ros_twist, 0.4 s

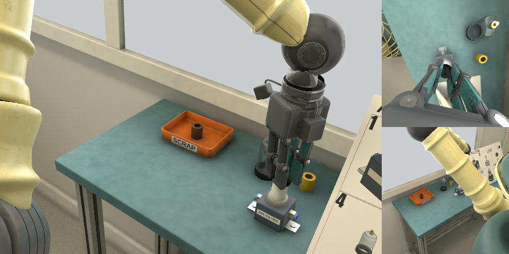R 331 -617 914, 1 0 -100, 40 -92 0, 20. Camera -217 -425 1353, 84 -4 -54, -1 -100 5

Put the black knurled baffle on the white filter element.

twist: {linear: {x: 0.000, y: 0.002, z: 0.000}, angular: {x: 0.00, y: 0.01, z: -2.09}}
gripper: {position: 0.000}
